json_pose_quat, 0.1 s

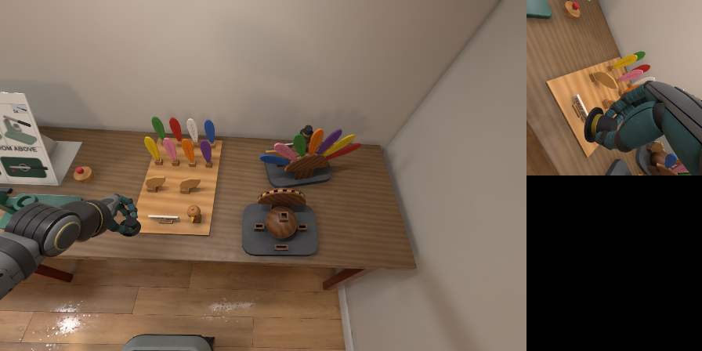R 472 -87 223, -7 -24 -97, 97 21 -12, 20, tips 13 22 105, 18 55 105, 3 54 105. Base. Camera 268 -360 770, 53 -5 -85, 1 -100 6
{"arm": {"position": [0.472, -0.087, 0.223], "rotation": [0.050, 0.618, 0.776, -0.116], "gripper": 0.020, "thumb": [0.013, 0.022, 0.105], "index": [0.018, 0.055, 0.105], "middle": [0.003, 0.054, 0.105]}, "base": [0.000, 0.000, 0.000]}

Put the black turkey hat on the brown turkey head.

{"arm": {"position": [0.510, -0.124, 0.203], "rotation": [0.132, 0.642, 0.738, -0.162], "gripper": 0.006, "thumb": [0.015, 0.036, 0.101], "index": [0.017, 0.043, 0.102], "middle": [0.003, 0.052, 0.104]}}
